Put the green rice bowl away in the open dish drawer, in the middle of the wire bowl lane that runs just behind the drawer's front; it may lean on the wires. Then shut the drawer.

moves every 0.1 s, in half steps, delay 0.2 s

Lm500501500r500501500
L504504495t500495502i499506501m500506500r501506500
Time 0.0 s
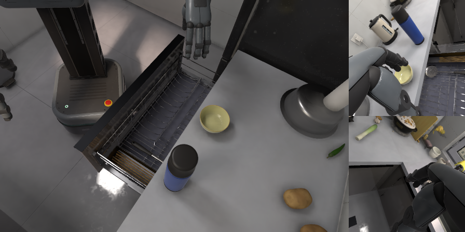C561 R424600312500600500515500401096t517487622i529606624m506607625r482607621e334571355 L520619375500600500486500599096t517513622i529394623m506393625r482393621e513615476

L513514486t500489502i499511501m500512500r501512500
L524528474495500499500i499511501m500512500r501512500
L536540463489500497500t500489500i499512500m500512500r501512500
L545550453485500497500t500490500i499512500m500512500r501512500
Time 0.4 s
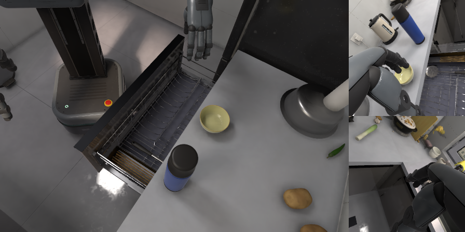C561 R424600312500600500515500401096t517487622i529606624m506607625r482607621e334571355 L523622372500600499486501599084t517504624i528404625m506403625r483404621e514615476

L551558448480500498500t500490500i499511500m500512500r501512500
L552566447477498497500t500489500i500505500m500506500r500505500
L550568446476498495500t500496500i500505500m500505500r500505500
L544566449476500495500t500497500m500503500
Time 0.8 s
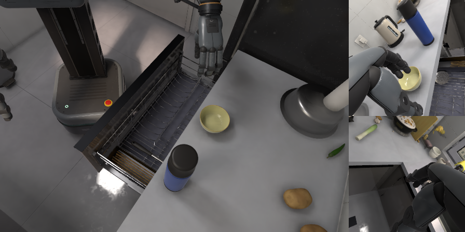C561 R424600312500600500515500401096t517487622i529606624m506607625r482607621e334571355 L534634360502599485486515598059t517492624i527417625m506416625r484417621e513620474

L538562455479500496500t500497500m500503500
L527552463487498498500t500495500i500502500m500501500
L515540475495498499500t501484498i499508499m500504499
L506524487t500499500i500501500m500501500
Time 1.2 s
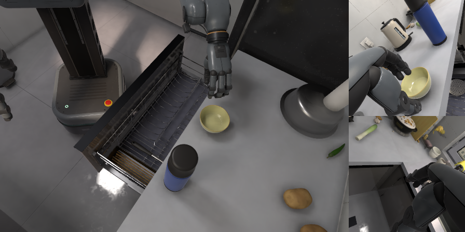C561 R424600312500600500515500401096t517487622i529606624m506607625r482607621e334571355 L542647350504596472485528595052t517488624i527420625m506419625r484419621e512626470

L501508495i500499500
hold
Li500498500m500499500
Lt500499500i500501500m500501500
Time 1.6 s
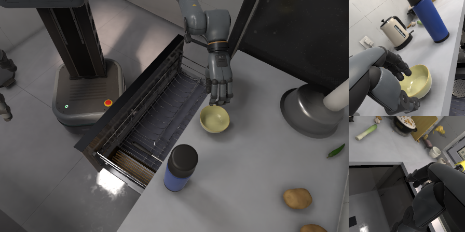C561 R424600312500600500515500401096t517487622i529606624m506607625r482607621e334571355 L543650348504596472485529595049t517486624i526421625m506421625r484419621e512627468

L499510498t500495500i500505500m500505500r500505500
L497522495
L495538491t500495500i500505500m500505500r500505500
L497548488t500495500i500505500m500505500r500505500
L499548487i500505500m500505500r500505500
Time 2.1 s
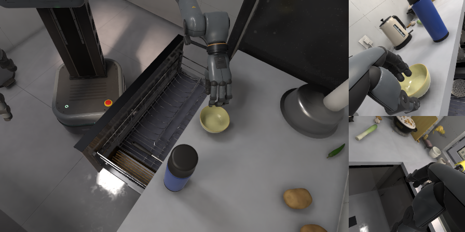C561 R424600312500600500515500401096t517487622i529606624m506607625r482607621e334571355 L543653347504596472485529595041t517482624i526425625m506425625r485423621e511629468

L500538488t500496500i500505500m500505500r500505500
L498524492t500495500i500505500m500505500r500505500
Lt500495500i500505500m500505500r500505500
Lt500495500i500505500m500505500r500505500
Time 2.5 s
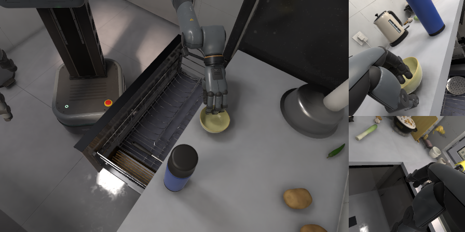C561 R424600312500600500515500401096t517487622i529606624m506607625r482607621e334571355 L542663345504596472485529595031t517477624i526431625m506430625r485429621e510632466

Lt500495500i500505500m500505500r500505500
Lt500495500i500505500m500505500r500505500
Lt500495500i500505500m500505500r500505500
Lt500495500i500505500m500505500r500505500
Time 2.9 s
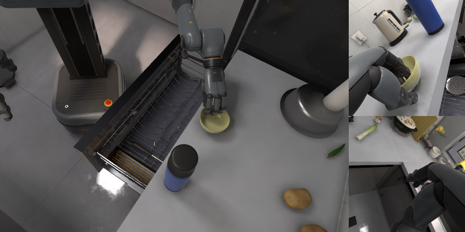C561 R424600312500600500515500401096t517487622i529606624m506607625r482607621e334571355 L542663344504596472485529595019t517472624i525437625m506437625r486435621e510632466

Lt499494500i500505500m500505500r500505500
Lt499494500i499505500m500505500r500505500
Lt500494500i499506500m500505500r500506500
Lt500494500i499506500m500505500r501506500
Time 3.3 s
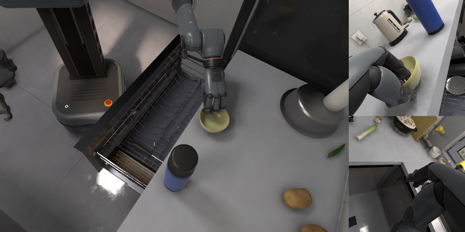C561 R424600312500600500515500401096t517487622i529606624m506607625r482607621e334571355 L542663344504596472485529595008t517466624i525442625m506442625r486440621e510632466

Lt501491497i500505498m500502499r500502499
Lt503477490i499512494m500504497r500504498
Lt505466482i499518490m500506495r500506498
Lt505466482i498520490m500507496r500506498
